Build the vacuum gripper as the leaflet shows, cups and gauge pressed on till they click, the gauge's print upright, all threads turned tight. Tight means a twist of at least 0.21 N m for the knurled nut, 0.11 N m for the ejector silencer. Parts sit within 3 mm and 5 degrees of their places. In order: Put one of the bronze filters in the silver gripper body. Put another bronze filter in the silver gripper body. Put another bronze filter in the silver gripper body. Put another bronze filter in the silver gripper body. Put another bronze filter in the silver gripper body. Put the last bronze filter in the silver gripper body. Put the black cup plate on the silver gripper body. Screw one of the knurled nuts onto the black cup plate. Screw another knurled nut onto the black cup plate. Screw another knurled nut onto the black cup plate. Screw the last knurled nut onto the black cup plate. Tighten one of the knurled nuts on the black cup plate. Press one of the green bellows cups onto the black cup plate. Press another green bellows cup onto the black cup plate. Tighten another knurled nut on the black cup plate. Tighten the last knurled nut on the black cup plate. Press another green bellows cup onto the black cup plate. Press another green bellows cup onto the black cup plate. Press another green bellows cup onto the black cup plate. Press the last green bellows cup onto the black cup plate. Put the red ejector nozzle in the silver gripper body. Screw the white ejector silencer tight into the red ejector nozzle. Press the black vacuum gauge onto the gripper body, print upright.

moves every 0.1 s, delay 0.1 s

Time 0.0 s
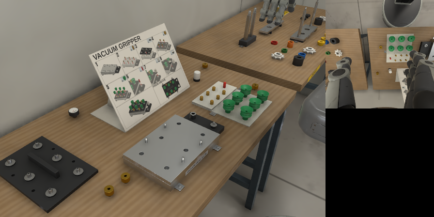C534 R610587544500600500433500426152t500408676i530590678m500590678r470590678e628483454

hold
B500500503
B500500510
B500500520
B500500530
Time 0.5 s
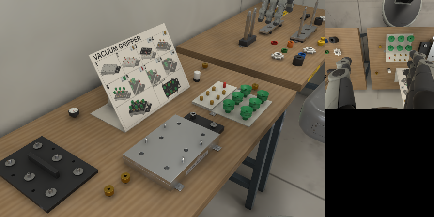C534 R607587544500600500434500425152t500408676i530590678m500590678r470590678e628483454

R499500500 B500500539
B500500547
R499500499 B500500555
B500500562
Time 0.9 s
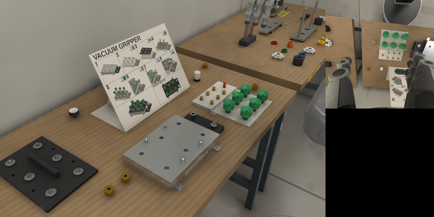C534 R590587539500600500444500417152t500408676i530590678m500590678r470590678e623483452

B500500567
B500500572
R499500500 B500500575
B500500578
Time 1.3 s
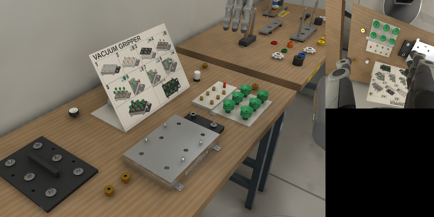C534 R564587525500600500463500407152t500408676i530590678m500590678r470590678e615483448

B500500579
B500500579
B500500577
B500500575
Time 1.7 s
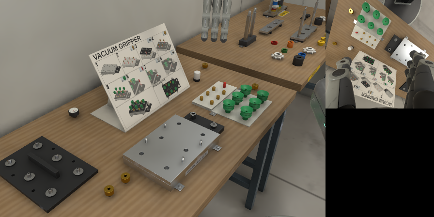C534 R539587503500600500487500401152t500408676i530590678m500590678r470590678e607483441

B500500571
B500500565
B500500559
B500500553
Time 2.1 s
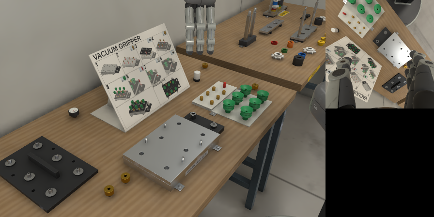C534 R522587480500600500508500400152t500408676i530590678m500590678r470590678e601483433

R501500501 B500500545
B500500536
B500500527
B500500518
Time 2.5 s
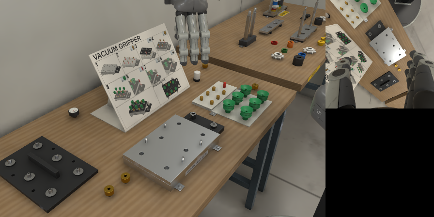C534 R514587464500600500521500402152t500408676i530590678m500590678r470590678e598483427

R500499501 B500500508
B507500501
R501500501 B520500499
B535500499
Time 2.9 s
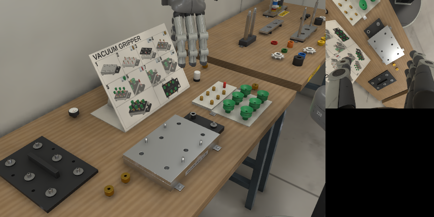C534 R511587461500600500523500403152t500408676i530590678m500590678r470590678e597483426

B547500500
B553500500
R499500500 B552500500
B545500500
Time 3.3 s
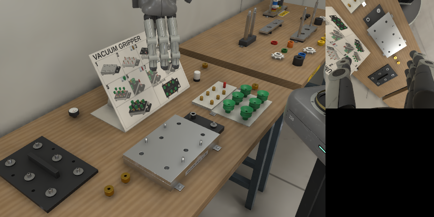C534 R490587456500600500523500403152t500408676i530590678m500590678r470590678e579482421

B534500500
B519500500
hold
hold
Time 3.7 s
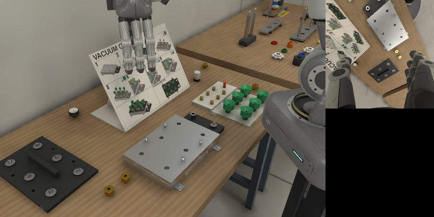C534 R477587453500600500523500403152t500408676i530590678m500590678r470590678e563483418

hold
hold
hold
hold
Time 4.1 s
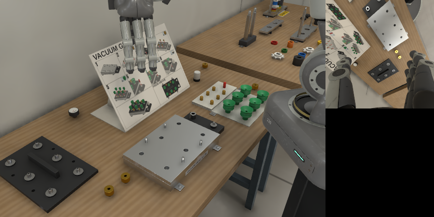C534 R478587453500600500523500403152t500408676i530590678m500590678r470590678e564483418

hold
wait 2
Ri500506497r500506497
Ri500517492r500517492
Ri500522488r500522488
